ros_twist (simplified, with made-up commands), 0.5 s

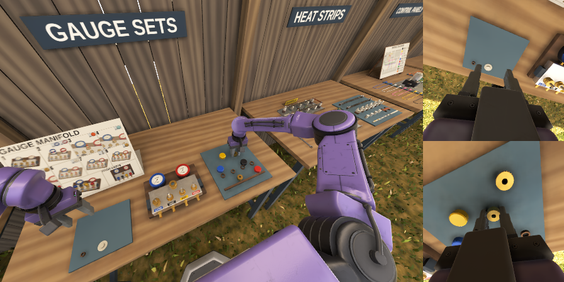R 538 -360 16, 0 0 -100, -17 -99 0, 26. L 427 305 143, 0 0 -100, 19 -98 0, 50. Base. Camera 124 -32 644, 64 -28 -72, -40 -92 0

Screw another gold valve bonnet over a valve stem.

right_twist: {linear: {x: -0.005, y: 0.015, z: 0.085}, angular: {x: 0.00, y: 0.00, z: 0.17}}
right_gripper: {position: 0.000}
left_twist: {linear: {x: 0.000, y: 0.000, z: 0.000}, angular: {x: 0.00, y: 0.00, z: 0.00}}
left_gripper: {position: 0.050}
cmd_vel: {linear: {x: 0.000, y: 0.000}, angular: {z: 0.000}}
